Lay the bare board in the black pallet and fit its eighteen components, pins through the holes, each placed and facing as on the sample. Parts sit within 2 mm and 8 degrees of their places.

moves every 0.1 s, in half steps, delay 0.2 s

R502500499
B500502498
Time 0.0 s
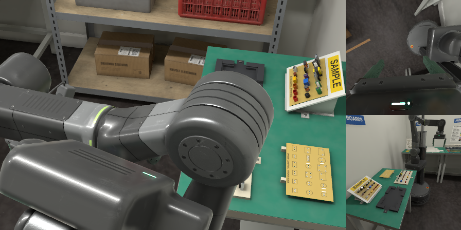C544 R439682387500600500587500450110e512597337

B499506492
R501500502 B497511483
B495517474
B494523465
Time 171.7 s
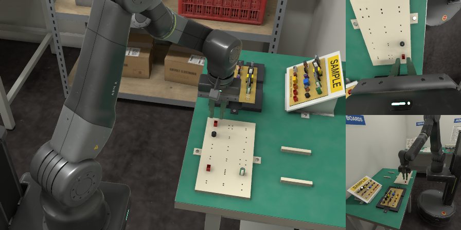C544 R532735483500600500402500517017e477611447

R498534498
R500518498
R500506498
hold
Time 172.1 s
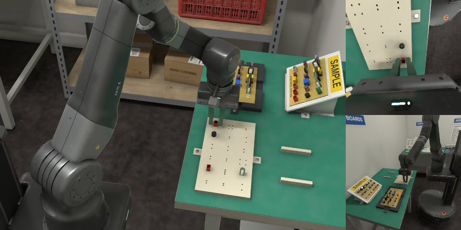C544 R532741483500600500402500517017e480614451

R498498500500502500490
hold
hold
hold
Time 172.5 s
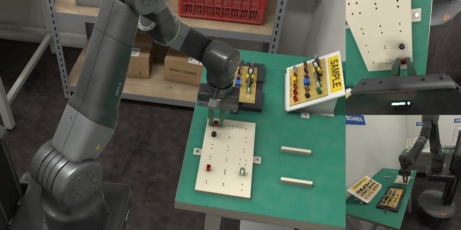C544 R532743483500600500402500518017e480614451

hold
R500498498500500500497
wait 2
R498500498
R498496498
R498476498
R500454504
R506444528
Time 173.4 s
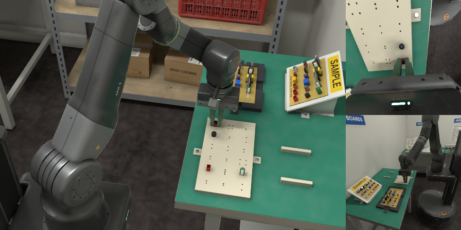C544 R532743483500600500402500518009e480614451

R514450557
R520470581
R523488590
R525496594
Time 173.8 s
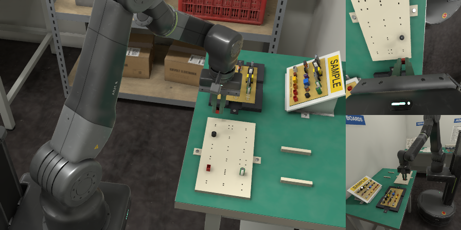C544 R533732490500600500402500518009e477612450

R523498594
R521502589
R518506577
R514518547
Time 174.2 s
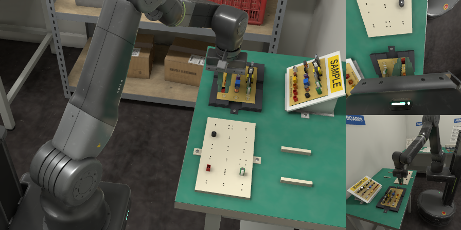C544 R539731510500600499402500518009e481619461

R506528522
R500520506
hold
hold
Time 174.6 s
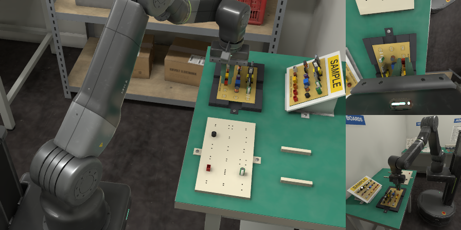C544 R542735521500600499402500518009e484626468

hold
hold
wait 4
R498508498
R498518498
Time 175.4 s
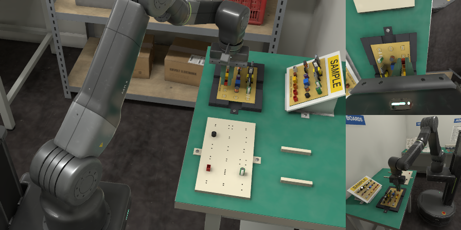C544 R542736522500600500402500518009e484627469

R498520498
R500514498
R500510498
R498508498
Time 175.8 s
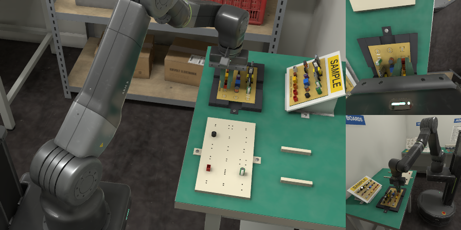C544 R542739521500600500402500518009e485628470

R498508498
R498506498
hold
hold
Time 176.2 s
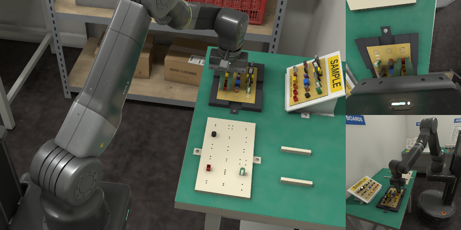C544 R542741521500600500402500518009e486629471

hold
R500498498502498500505
hold
R498498498500500500500
hold
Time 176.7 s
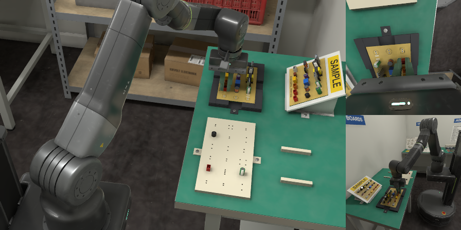C544 R542742521500600500402500518009e486629471

hold
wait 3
R500472498
R499448490
R501446456
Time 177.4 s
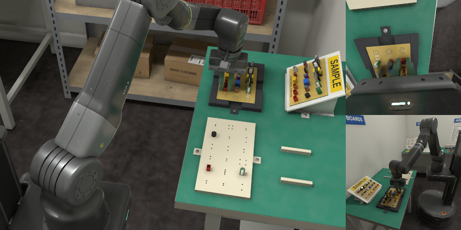C544 R542742521500600500402500518014e486629471

R504462421
R506480399
R506492393500500500507
R506498391
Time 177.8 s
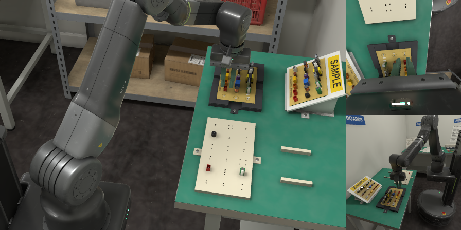C544 R542732513500600500402500518014e483622463

R503498389
R503500389
R506500391
R506498391
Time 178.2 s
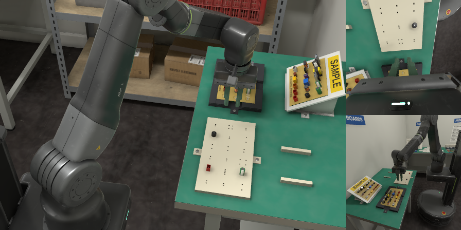C544 R543732490500600501402500518021e483615450

R506498391
R504498391
R504500391
R504498391
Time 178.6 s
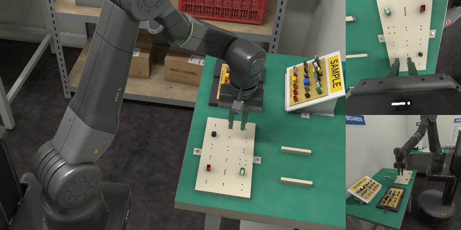C544 R545732467500600501402500518021e482610439

R504500397
R504510423
R502520454
R500516480
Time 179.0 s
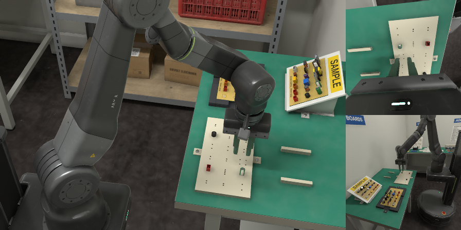C544 R545732447500600501402500518021e482607429

hold
hold
hold
hold
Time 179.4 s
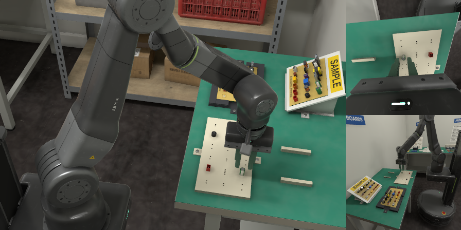C544 R546735438500600500402500518021e484608428

hold
hold
R498500502
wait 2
R500498498
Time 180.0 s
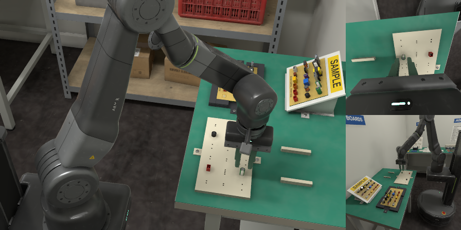C544 R546735438500600500402500518021e484608428

R500500498
R498514498
R498530498
R498538498
R498534498
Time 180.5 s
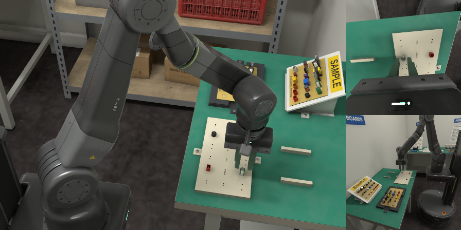C544 R546737438500600500402500518021e485608428

R498520498
hold
hold
R498498498500500500487
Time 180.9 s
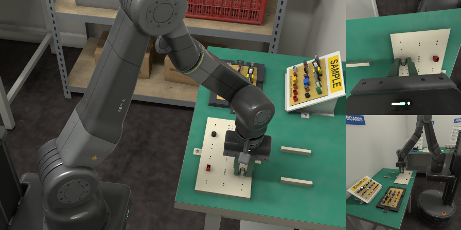C544 R546743438500600500402500518021e490611430

hold
hold
hold
hold
hold
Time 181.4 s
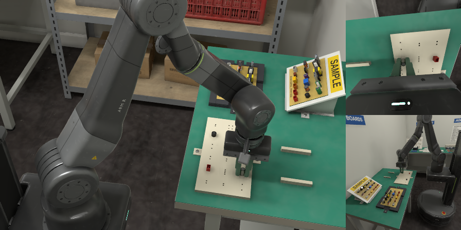C544 R546743438500600500402500518012e490611430

R498498500500500500496
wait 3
R498472498
R500446504500494500500
R504442526500466498500
R508456552500434500500
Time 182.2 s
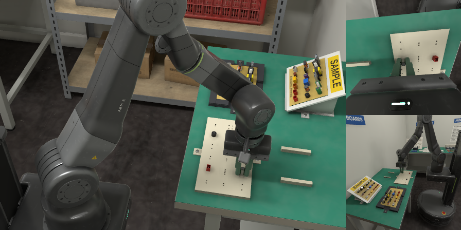C544 R546741438500600500402500518012e488610430

R509474569500416500500
R512488575500408500500
R512496575500406500500
R510498575502404500500
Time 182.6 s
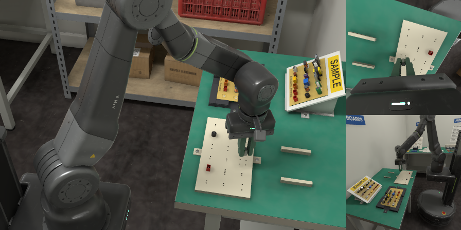C544 R548731448500600500403500477012e483608431

R510496575502404500500
R510496575500406500500
R512498575500406500500
R512498575500404500500
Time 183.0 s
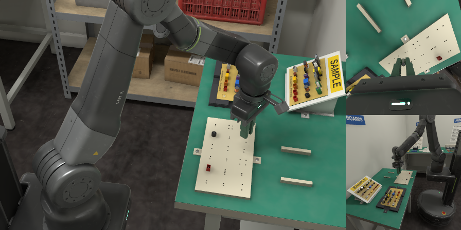C544 R550731462500600500434500425012e485611439

R512498573500404500500
R510498573500406500500
R510498573502406500500
R512498575502404500500
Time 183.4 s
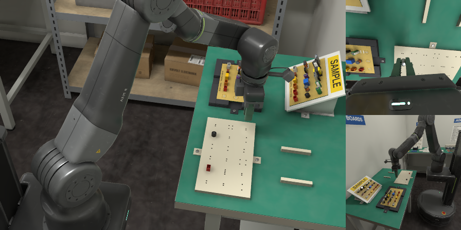C544 R553731479500600499499500400012e488616447

R512500575500404500500
R510500573500406500500
R509502569500410500500
R509506563502420500500
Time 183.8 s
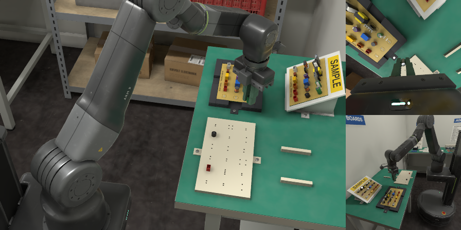C544 R556731497500600500570500429012e490621456

R505520542502446500500
R504530520500472500500
R500522506500488500500
hold
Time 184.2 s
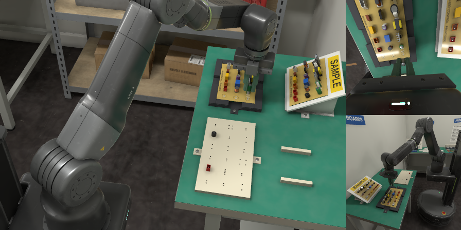C544 R558733510500600500597500477012e493628463

hold
hold
hold
hold
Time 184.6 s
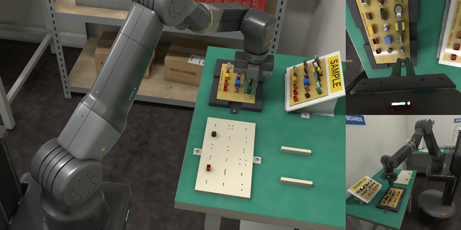C544 R558736511500600500598500483012e494629465

hold
R498498496
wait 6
R498508500500492498500
R498518500500484498500
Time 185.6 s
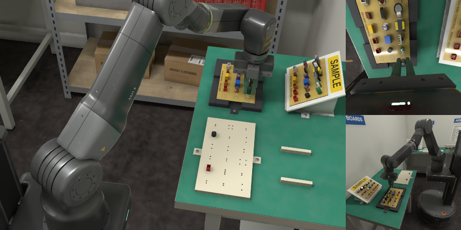C544 R558736511500600500598500482012e494629465

R498520498500486500500
R498514498
R498510498
R498506498
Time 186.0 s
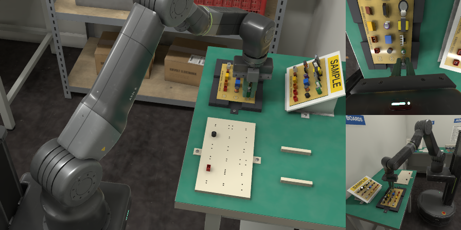C544 R558739511500600500600500491012e494630466

R498506498
R500506498
hold
hold
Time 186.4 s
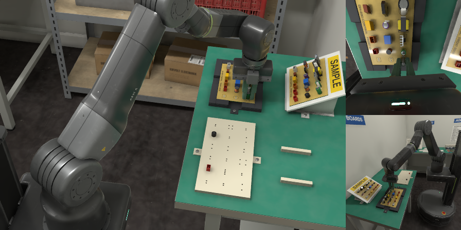C544 R558741511500600500600500491012e495631466

hold
R498498500502500500510
R498498500502500500505
hold
hold
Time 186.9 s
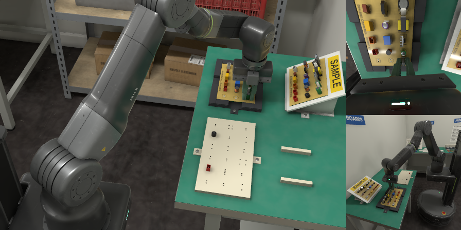C544 R558742511500600500600500491012e495632466

R498498498
hold
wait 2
R498472498
R493448492
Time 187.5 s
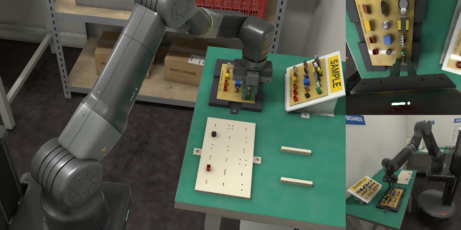C544 R558742511500600500600500491017e495631466

R475446468500502500500
R455462439500504500500
R442478420500506500500
R435490415500506500505
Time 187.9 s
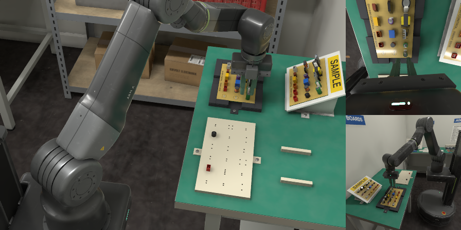C544 R555733507500600500599500490017e492626462

R435498413498506500500
R435500413498506500500
R437500413
R439500418500504500500
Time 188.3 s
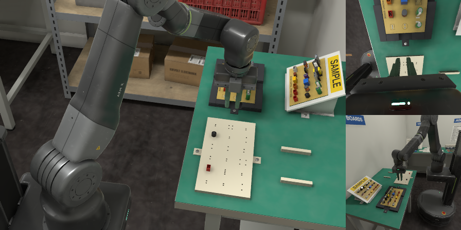C544 R543732491500600500599500486017e482615451

R455510439500504500500
R473518464
R489514485
R496504494
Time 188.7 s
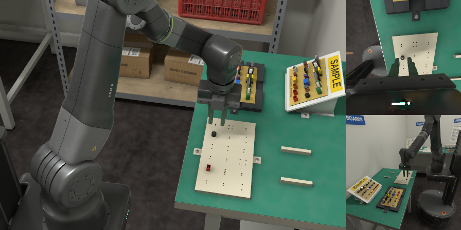C544 R530733474501600500598499483022e475608442

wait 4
R500500498
hold
hold
hold
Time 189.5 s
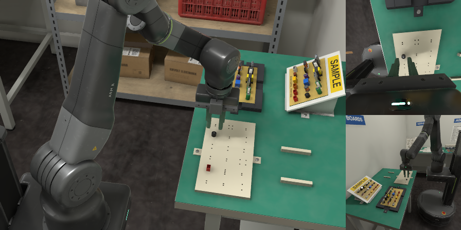C544 R530735473500600500598500483022e475608442

R500516498
R500532498
R500538498
R500532500
R500520498
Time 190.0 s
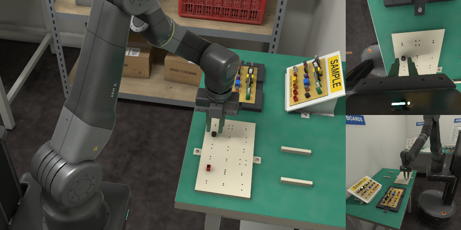C544 R530739473500600500598500483022e477609443

hold
hold
R498498498500502500487
hold
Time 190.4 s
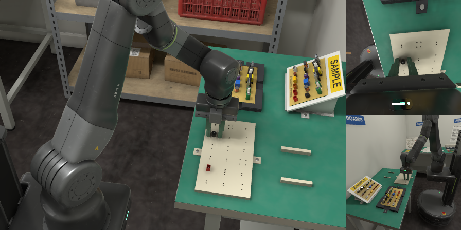C544 R530743473500600500598500483022e479611446

R498498500500500500500
hold
hold
R500500498
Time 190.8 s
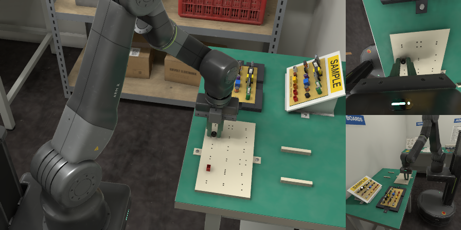C544 R530743473500600500598500482017e479611446

hold
R500498498500500500496
R500498498500500500504
hold
R498500498
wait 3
R500472498
R502448504
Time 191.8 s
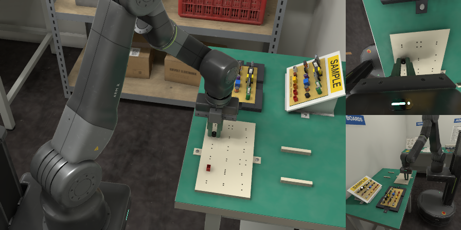C544 R530743473500600500598500482013e479611446

R514442531
R529454564
R541474585
R545490593
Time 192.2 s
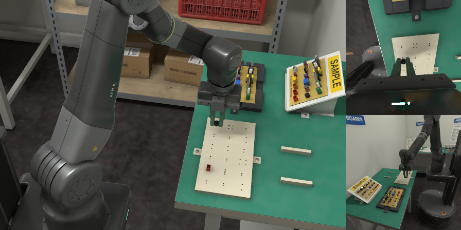C544 R531735476500600500598500482013e476609443

R547498595
R545498595
R543500589
R538504579
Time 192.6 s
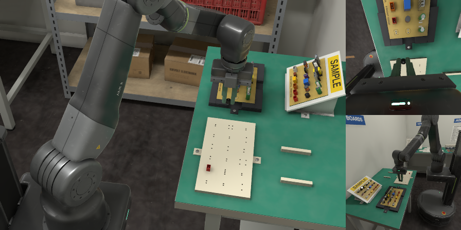C544 R542731498500600499598500482013e481615453

R524518552
R510528523
R502520506
R500506500
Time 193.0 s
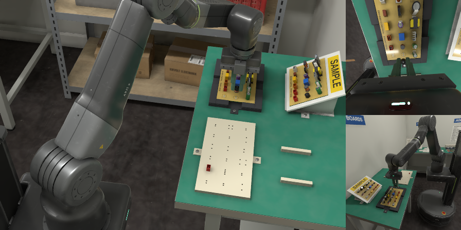C544 R549734512500600499598500482013e487625463

hold
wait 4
R498510498
R498520498
R498520498
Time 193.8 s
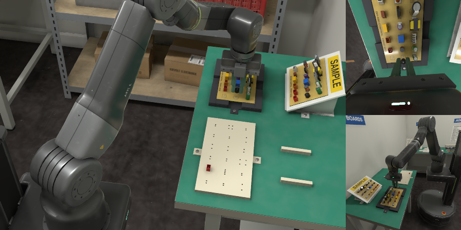C544 R550736513500600500598500482013e488626465

R498514498
R498508498
R500506498
R500506500
